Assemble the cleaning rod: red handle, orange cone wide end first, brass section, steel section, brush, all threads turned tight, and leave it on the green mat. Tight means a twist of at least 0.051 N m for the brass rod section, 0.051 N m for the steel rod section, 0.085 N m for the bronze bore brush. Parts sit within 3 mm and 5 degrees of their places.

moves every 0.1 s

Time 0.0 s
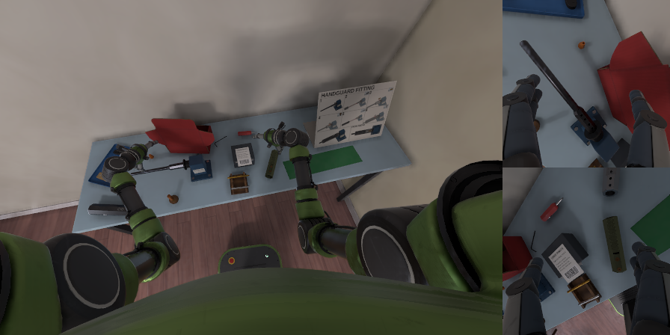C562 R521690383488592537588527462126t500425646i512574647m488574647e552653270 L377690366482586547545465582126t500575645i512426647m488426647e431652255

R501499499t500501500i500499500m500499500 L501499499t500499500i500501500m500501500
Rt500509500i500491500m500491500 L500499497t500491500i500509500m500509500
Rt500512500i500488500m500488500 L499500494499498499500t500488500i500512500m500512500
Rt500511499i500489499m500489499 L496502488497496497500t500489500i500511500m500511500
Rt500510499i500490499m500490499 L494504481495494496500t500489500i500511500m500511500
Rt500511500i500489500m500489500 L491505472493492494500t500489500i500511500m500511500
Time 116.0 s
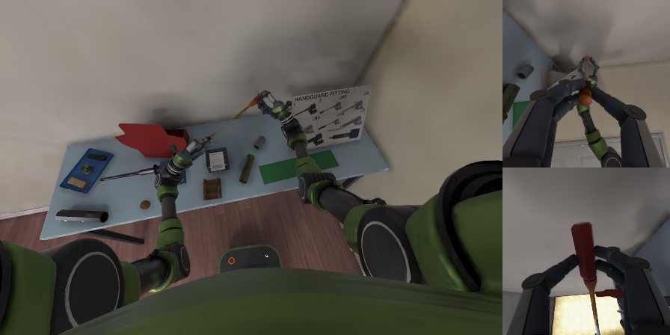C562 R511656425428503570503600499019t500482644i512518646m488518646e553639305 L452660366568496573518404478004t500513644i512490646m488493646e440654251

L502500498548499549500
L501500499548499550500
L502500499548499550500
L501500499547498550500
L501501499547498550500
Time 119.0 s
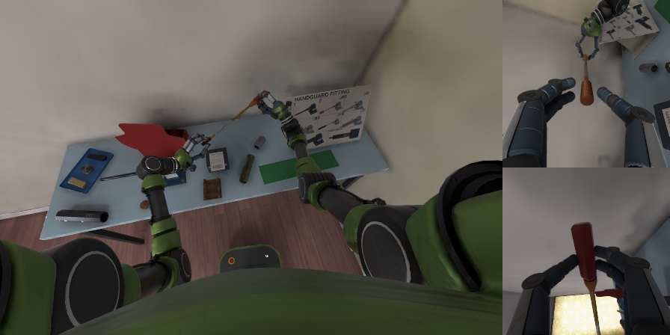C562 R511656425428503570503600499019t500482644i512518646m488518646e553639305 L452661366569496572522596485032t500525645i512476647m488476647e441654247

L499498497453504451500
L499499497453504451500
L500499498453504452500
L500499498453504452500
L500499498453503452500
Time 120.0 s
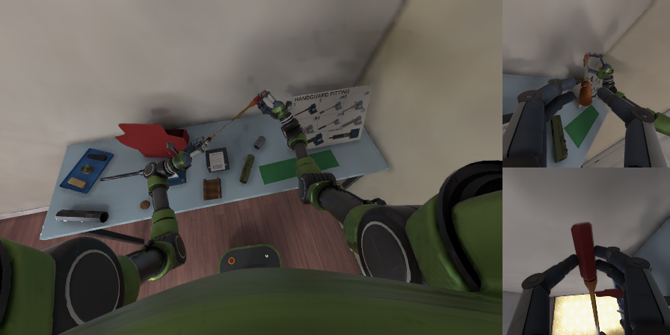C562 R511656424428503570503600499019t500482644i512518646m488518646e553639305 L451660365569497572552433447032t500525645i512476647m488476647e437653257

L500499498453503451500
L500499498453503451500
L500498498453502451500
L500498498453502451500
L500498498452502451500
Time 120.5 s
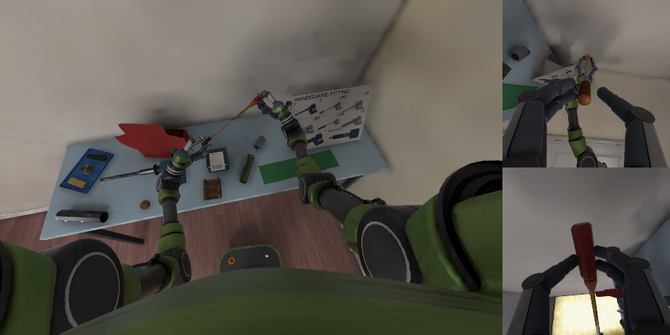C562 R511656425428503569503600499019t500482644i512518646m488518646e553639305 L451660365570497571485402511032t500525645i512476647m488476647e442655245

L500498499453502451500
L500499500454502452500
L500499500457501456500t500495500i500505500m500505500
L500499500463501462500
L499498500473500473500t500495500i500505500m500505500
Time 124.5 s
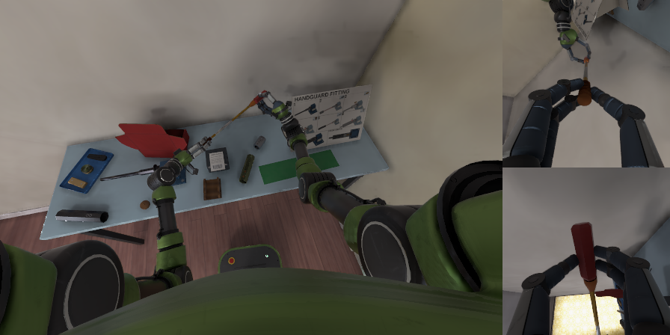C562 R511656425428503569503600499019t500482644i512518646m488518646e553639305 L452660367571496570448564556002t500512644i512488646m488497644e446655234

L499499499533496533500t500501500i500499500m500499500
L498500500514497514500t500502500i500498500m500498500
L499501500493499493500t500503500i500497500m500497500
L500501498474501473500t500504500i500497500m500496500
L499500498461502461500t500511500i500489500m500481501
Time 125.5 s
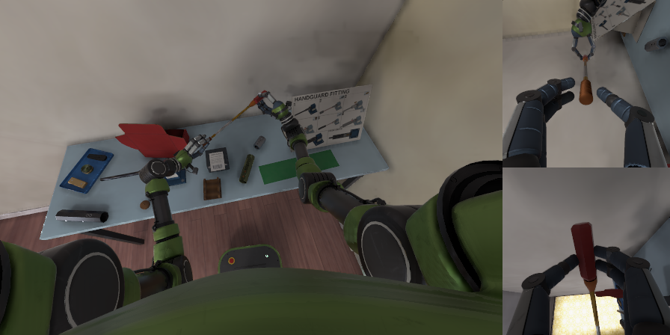C562 R511656425428503569503600499019t500482644i512518646m488518646e553639305 L452661366569496572497600509032t500524645i512476646m488475647e443655243

L499498497452504451500
L499498497453504451500
L499498497453504452500
L499498497453504452500
L500498498453504452500
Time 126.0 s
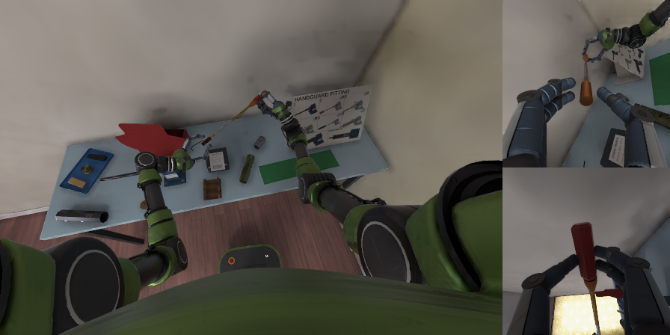C562 R511656425428503570503600499019t500482644i512518646m488518646e553639305 L451660365569496572560559446031t500524645i512476646m488476646e437653255

L500499498453503451500
L500500498452503451500
L500500498452503451500
L500499498453503451500
L501499498453503451500
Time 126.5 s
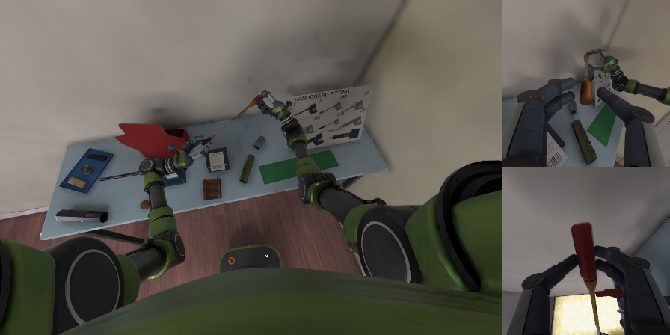C562 R511656424428503570503600499019t500482644i512518646m488518646e553639305 L451660365569497572566462435031t500524645i512476646m488476646e436652258

L501499498453503451500
L501499498453503451500
L500499498453503451500
L500499498453502451500
L500498498453502451500
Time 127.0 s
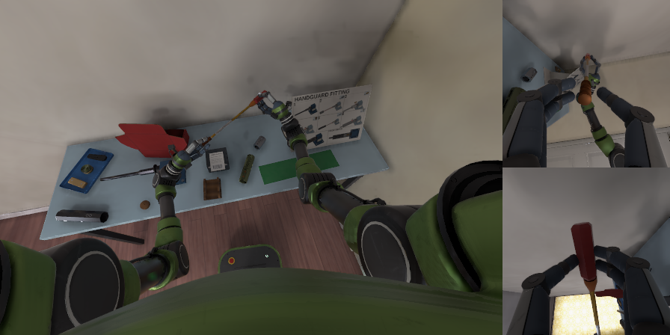C562 R511656424428503569503600499019t500482644i512518646m488518646e553639305 L451660365570497572509401487031t500524645i512476646m488476646e440654250

L500498498453502451500
L500498498453502451500
L500499499453502452500
L501499500454502453500t500497500i500502500m500502500
L500499500459501458500t500495500i500504500m500505500
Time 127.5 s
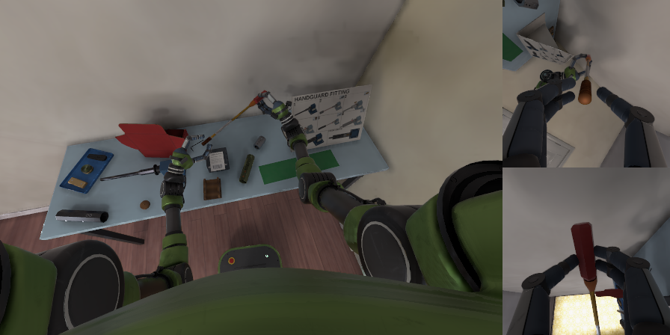C562 R511656425428503569503600499019t500482644i512518646m488518646e553639305 L451660366571497571445434552030t500524646i512476646m488476646e445655236

L500499500465500464500t500495500i500504500
L498498500477499476500t500495500i500504500m500505500
L498498500488499487500t500495500i500504500m500505500
Lt500495500i500504500m500505500
Lt500495500i500504500m500505500
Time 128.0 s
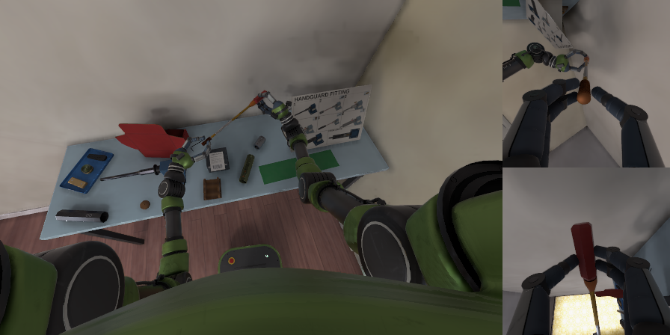C562 R511656425428503569503600499019t500482644i512518646m488518646e553639305 L451660366570496572430476567016t500516646i512482646m488484647e447654231

Lt500495500i500504500m500505500
Lt500495500i500504500m500505500
Lt500497500i500505500m500505500
L501499498504500504500t500500499i500499500m500502500
L502499499512500513500t500493497i500505498m500505498
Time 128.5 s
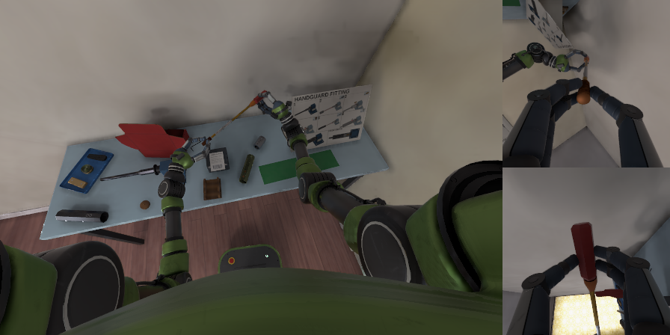C562 R511656425428503570503600499019t500482644i512518646m488518646e553639305 L451660366570496572430475567009t500513646i512486647m488489647e447654231

L503499500523499524500t500485493i500510496m500510496
L502498501535498535500t500479489i500516493m500514493
L501497501543497542500t500481490m500514493
L500497501548497546500m500514493
L500497500549497548500t500483492
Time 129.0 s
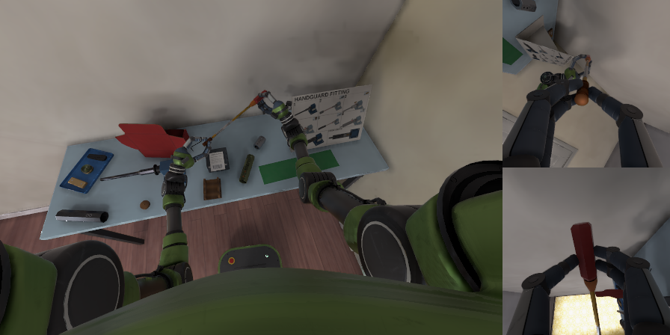C562 R511656425428503570503600499019t500482644i512517646m488518646e553639306 L452660366570497571452425544004t500509644i512486646m488490646e445655239

L500498499549497549500m500514494
L501498498549498549500
L501499498549498549500
L502499498548499549500
L502500498548499549500
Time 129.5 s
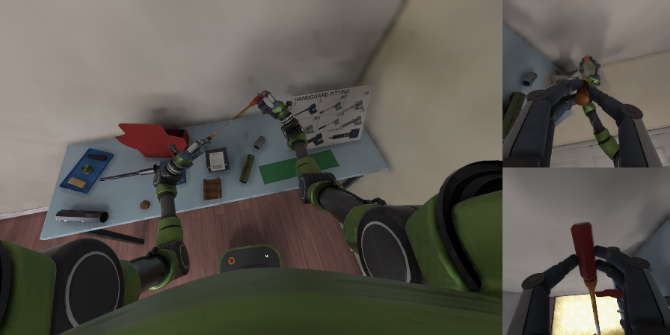C562 R511656425428503570503600499019t500482644i512517646m488518646e553639305 L452660366569496573520405477004t500509644i512487646m488490646e439654253

L502500499548499549500
L501500499548499549500
L501500499547499550500
L501500499547498550500
L501501499547498550500
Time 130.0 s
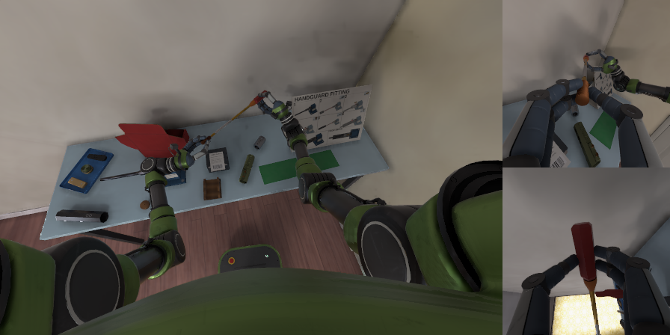C562 R511656425428503570503600499019t500482644i512518646m488518646e553639305 L452660366569495572571485431004t500509644i512487646m488490646e436652259

L501501499548498550500
L501501499548498550500
L501501500547498551500
L500501500547497551500
L500500500547497550500
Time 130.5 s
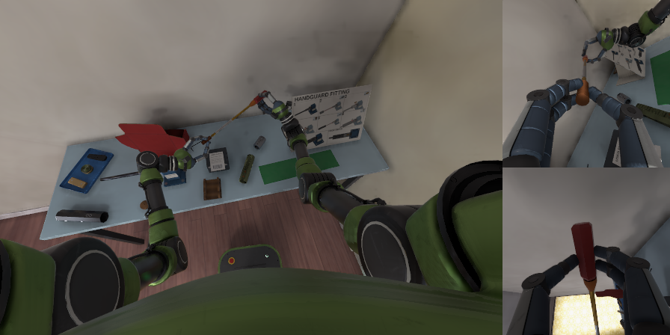C562 R511656425428503570503600498019t500482644i512518646m488518646e553639305 L453660366570495572554570453004t500509644i512487646m488490646e439653253

L499500500548497550500
L499499500548497550500
L499499500548496550500
L499499501548496550500
L500499500548496550500
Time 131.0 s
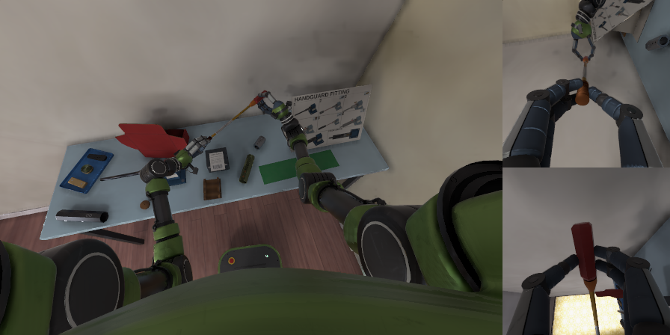C562 R511656425428503570503600498019t500482644i512518646m488518646e553639305 L452661366570495571488597519004t500509644i512487646m488490646e444655240

L500498500548496549500
L500498500545496546500t500489495i500510496m500509496
L500498500540496540500t500497499i500503499m500502499
L499499500529496529500t500501500i500499500m500499500
L498499501508497508500t500502500i500498500m500498500
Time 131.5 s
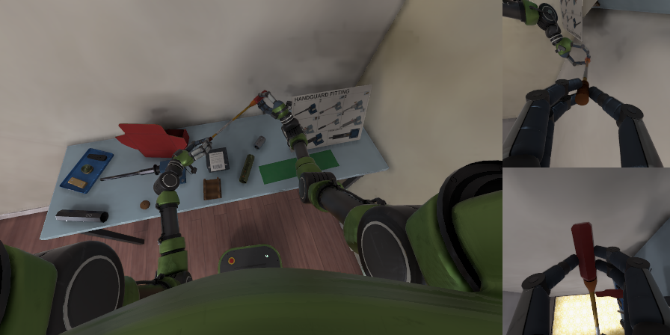C562 R511656425428503570503600499019t500482644i512518646m488518646e553639306 L452660366571496570435536567007t500511645i512485646m488489646e447654231

L499500500487499487500t500503500i500497500m500497500
L500500499469501469500t500506500i500495500m500494500
L499500498459501459500t500514500i500488500m500487500
L498500498454501454500t500511501i500492501m500489501
L498500497452502452500i500497501m500493501
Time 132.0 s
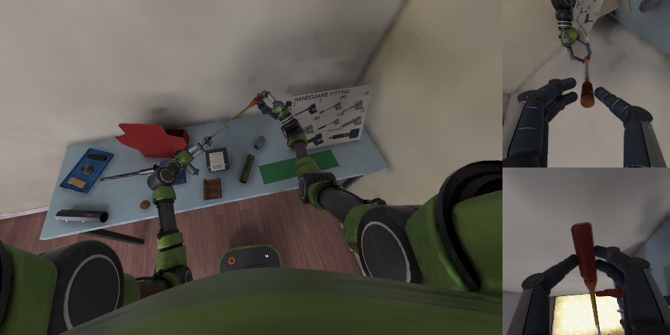C562 R511656425428503569503600499019t500482644i512518646m488518646e553639305 L452660366570495571460580544029t500523645i512476646m488478646e445655236

L498499497451503452500
L498499497451503452500i500501500
L499499497452504452500
L499499497452504451500
L499498497453504451500
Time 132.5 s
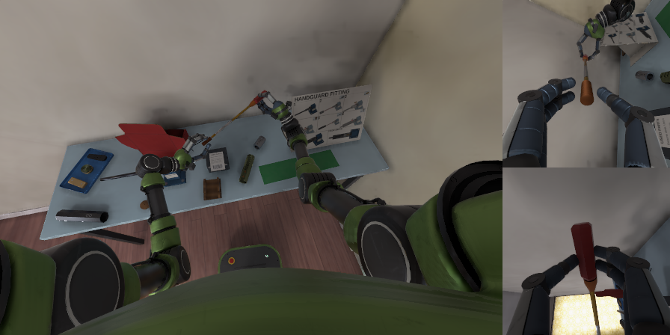C562 R511656425428503570503600499019t500482644i512518646m488518646e553639305 L452661366569496572530592476032t500525646i512476647m488476647e440654249

L499498497453504452500
L500499497453504452500
L500499498452504452500
L500499498452503451500
L500499499453503451500
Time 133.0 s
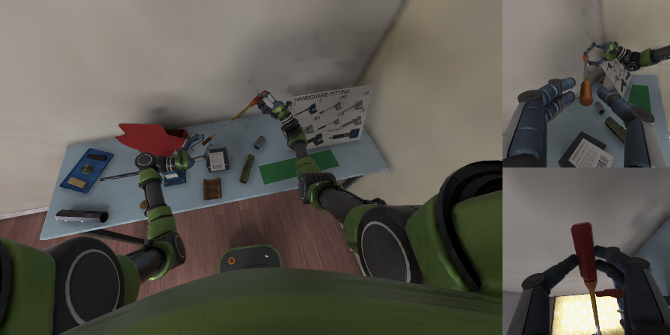C562 R511656425428503570503600499019t500482644i512518646m488518646e553639305 L452660365569496572572516432032t500525646i512476647m488476647e436652258

L500500498453503451500
L501499498453503451500
L501499498453503451500
L501499498453503451500
L500499498453503451500
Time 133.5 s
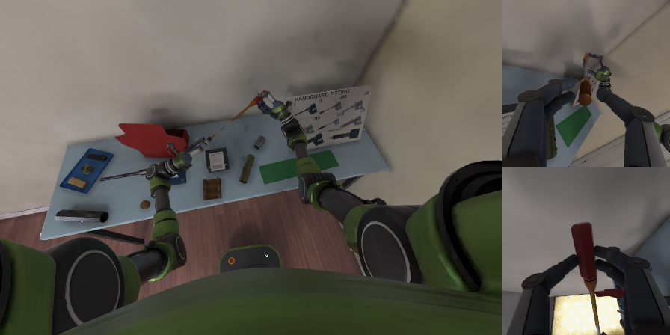C562 R511656424428503570503600499019t500482644i512518646m488518646e553639305 L452660365569497572545424453032t500525646i512476647m488476647e437653256

L500499498453503451500
L500499498453503451500
L500498498453502451500
L500498498452502451500
L500498498453502451500
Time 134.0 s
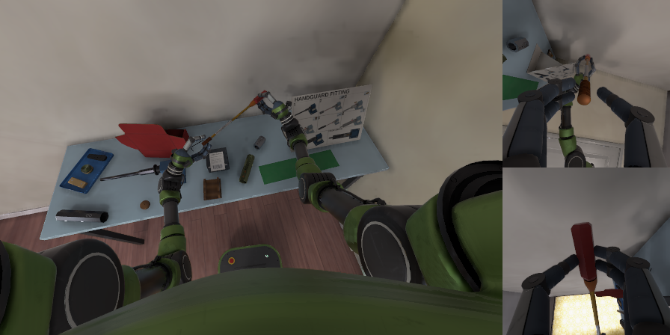C562 R511656425428503569503600499019t500482644i512518646m488518646e553639305 L451660366570497571476405519032t500525646i512476647m488476647e443655243

L500499499453502452500
L500499500455502454500t500495500i500506500m500505500
L500499500461501460500
L500499500468500468500t500495500i500506500m500505500
L499498500480499480500t500495500i500506500m500505500
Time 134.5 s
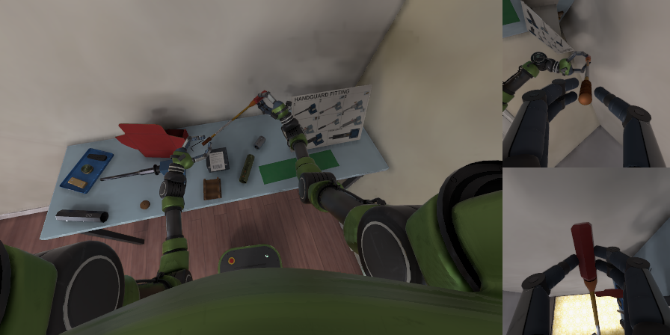C562 R511656425428503569503600499019t500482644i512518646m488518646e553639305 L452660366571496571433465565022t500520646i512481647m488480647e446655232

Lt500495500i500506500m500505500
Lt500495500i500506500m500506500
Lt500495500i500506500m500506500
Lt500497500i500503500m500506500
Lt500500499i500501499m500506500
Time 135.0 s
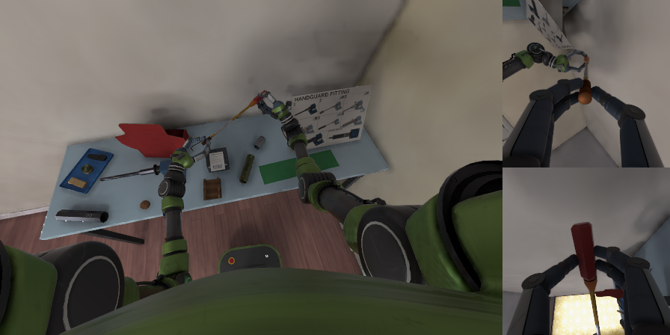C562 R511656425428503570503600499019t500482644i512518646m488518646e553639305 L451660366570496572430476567010t500515646i512487648m488487647e447654231

L501499499506500506500m500506500
L501499500515500515500m500506500
L502499500527499527500t500493498i500506498m500503498
L501499501538498538500t500486495i500511496m500508495
L500498501545497544500t500483493i500513495m500509494
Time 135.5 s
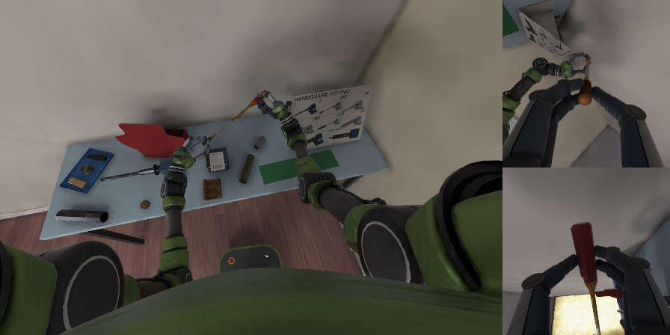C562 R511656425428503570503600499019t500482644i512517646m488518646e553639305 L452660366571497571441442556005t500513645i512488647m488494646e446655235

L500498500548496547500t500484493i500515494m500511495
L500498499549497548500t500483492i500517493m500512494
L501498499549497549500t500482491i500518492
L501498498549498549500
L501499498548499549500m500511495
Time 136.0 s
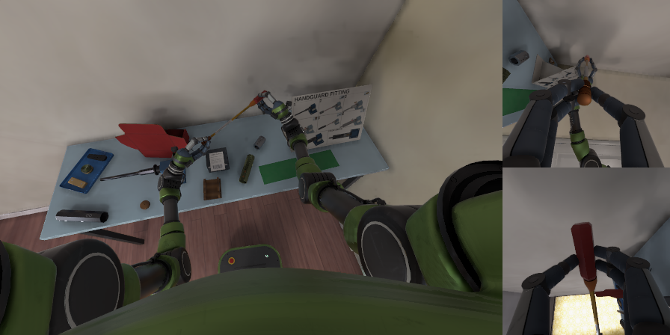C562 R511656425428503570503600499019t500482644i512518646m488518646e553639305 L452660366569496573502400493003t500512644i512488646m488495645e441654249

L501500498548499549500
L502500498548499549500
L502500498548499549500
L501501498547499550500
L501501499547498550500
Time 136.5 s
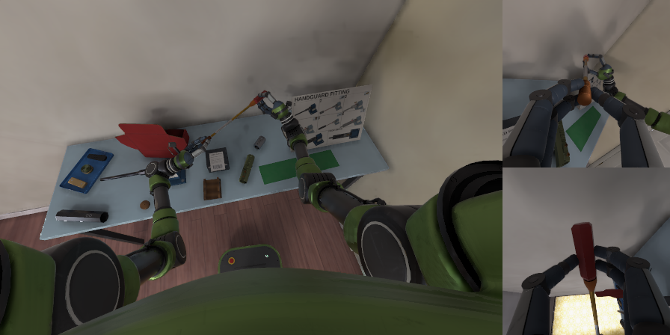C562 R511656425428503570503600498019t500482644i512518646m488518646e553639305 L453660366569495572562453438003t500512644i512488646m488495645e436652258

L501501499547498550500
L501500499548498550500
L500500499547498550500
L500501499547498550500
L500500499547498549500
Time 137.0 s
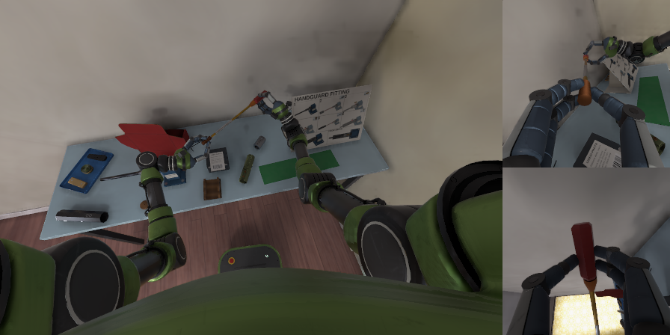C562 R511656425428503570503600498019t500482644i512518646m488518646e553639305 L453661366569496572564551442003t500512644i512488646m488495645e437653256

L500500499547498549500i500518492m500510496
L500500500547498549500
L500500500547498550500
L500499500548497550500
L500498499548497549500
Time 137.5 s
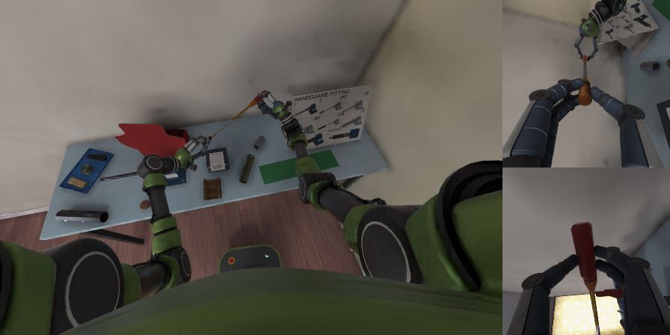C562 R511656425428503570503600499019t500482644i512518646m488518646e553639305 L452661367570496571504600502003t500512644i512489646m488495645e442654245

L500498499548497549500
L500498499547497548500
L500498499547497547500
L500499499543496543500t500491496i500510496m500505498
L500500499538496537500t500501500i500501500m500501500
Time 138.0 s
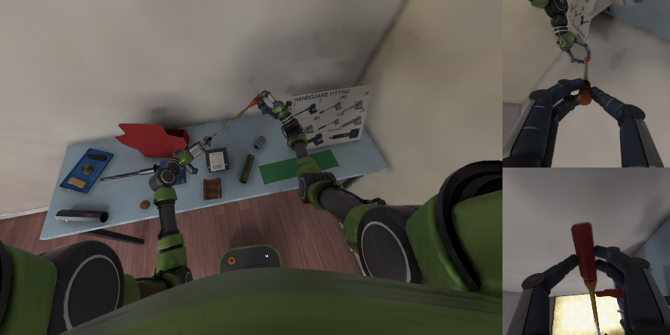C562 R511656425428503570503600499019t500482644i512518646m488518646e553639305 L452660367571496570447563557003t500512644i512488646m488495645e446655233

L499500500522497522500t500501500i500499500m500498500
L499500500501498501500t500502500i500497500m500497500
L500500499481500480500t500503500i500496500m500496500
L500500498466501464500t500508500i500492500m500486501
L499501498457502456500t500511501i500488500m500480501
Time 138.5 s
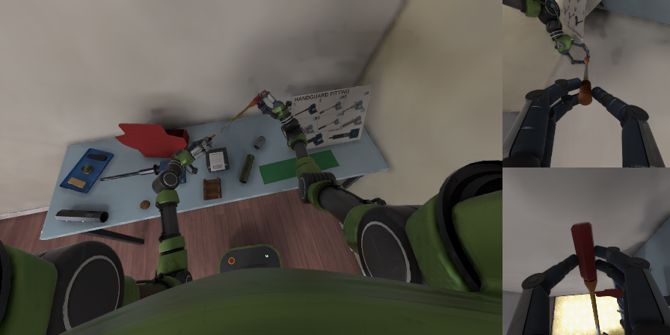C562 R511656425428503569503600499019t500482644i512518646m488518646e553639305 L452660367570495571443557560014t500518645i512483647m488490646e446655233

L498501498452502453500t500507501i500492500m500485501
L498500497451502452500i500496500m500493500
L499499497451503452500m500499500
L499499497452503451500
L499498497452504451500
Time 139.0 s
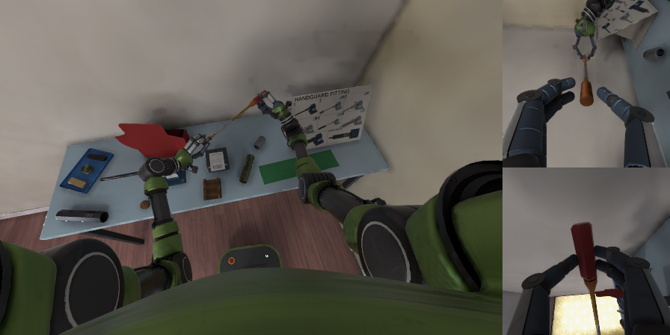C562 R511656425428503570503600499019t500482644i512518646m488518646e553639305 L452661366569496572506600500032t500525646i512476647m488476646e442655245

L499498497452504451500
L499497497453504451500
L499498497453504451500
L499498497453504452500
L500499498453504452500
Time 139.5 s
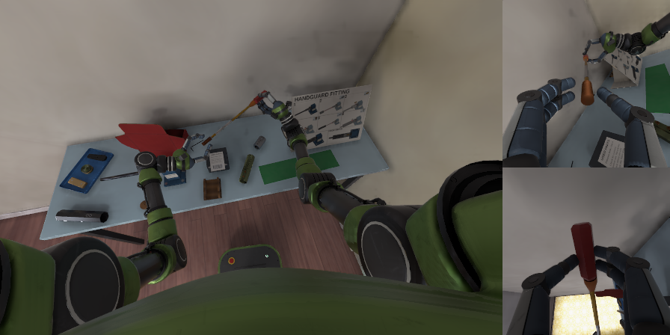C562 R511656425428503570503600499019t500482644i512518646m488518646e553639305 L452660365569496572561557445032t500525646i512476647m488476646e437653256

L500499498453503452500
L500499498453503451500
L500499498452503451500
L501499499453503451500
L501499498453503451500
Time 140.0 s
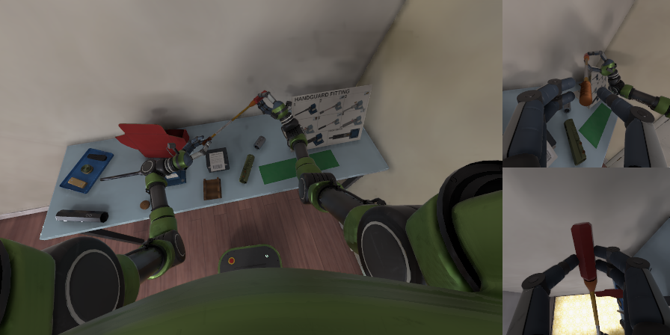C562 R511656424428503570503600499019t500482644i512518646m488518646e553639305 L451660365569497572561451438032t500525646i512476647m488476646e436652258

L501500498453503451500
L500500498453503451500
L500499498453503451500
L500498498453502451500
L500498498452502451500
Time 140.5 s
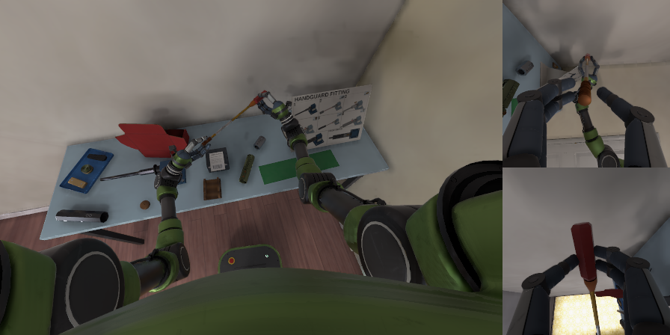C562 R511656425428503569503600499019t500482644i512518646m488518646e553639305 L451660366570497571500400495032t500525646i512476647m488476646e441654249

L500498498452502451500
L500498498453502451500
L500499499454502452500
L500499500457501456500t500495500i500505500m500504500
L500499500462501462500
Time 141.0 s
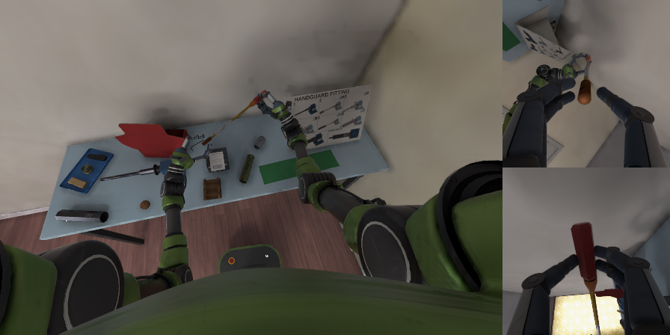C562 R511656425428503569503600499019t500482644i512518646m488518646e553639305 L451660366571496571444436553031t500524646i512476647m488476646e446655235

L499498500472500471500t500495500i500505500m500504500
L498498500484499483500t500495500i500505500m500504500
L499498500t500495500i500505500m500504500
Lt500495500i500505500m500504500
Lt500495500i500505500m500504500
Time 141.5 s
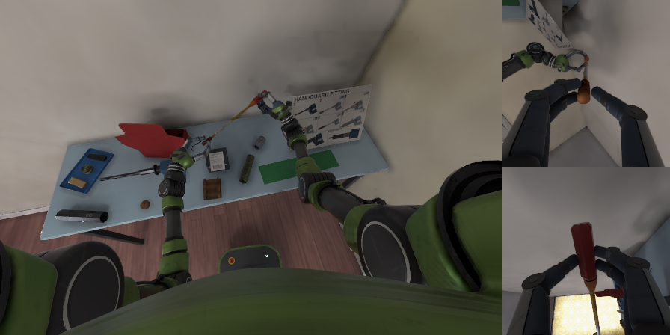C562 R511656425428503570503600499019t500482644i512518646m488518646e553639305 L451660366570496572430476567015t500515646i512485647m488483646e447654231

Lt500495500i500505500m500504500
L500499498501500501500t500499500i500502500m500505500
L501499498508500509500i500500499m500505500
L502499499518499519500i500500499m500505500
L501499499531498531500m500505500
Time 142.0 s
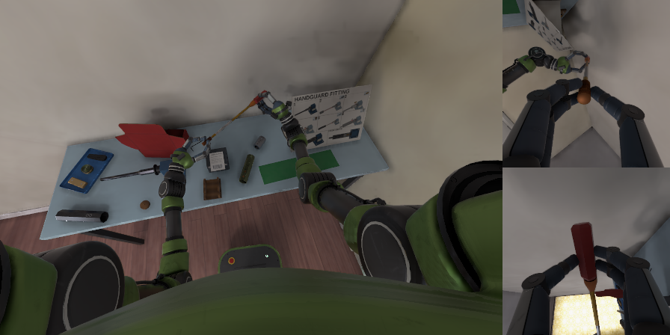C562 R511656425428503570503600499019t500482644i512517646m488518646e553639305 L452660366570497571433464565009t500514646i512485647m488489647e446655232

L500498500540498540500t500496499i500502500m500501500
L499498500546497545500t500489495i500508497m500506497
L499498500548497548500t500482491i500514495m500511494
L500498499549497548500t500481490i500516493m500515493
L500498498549498549500
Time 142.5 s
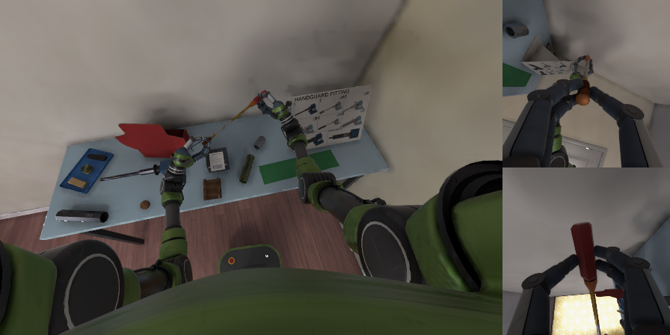C562 R511656425428503569503600499019t500482644i512518646m488518646e553639305 L452660366569497572477404518004t500511644i512487646m488491646e443655244

L501499497549498549500
L501499497548498549500
L501500498548498549500
L501500498548499549500
L500500498547499549500
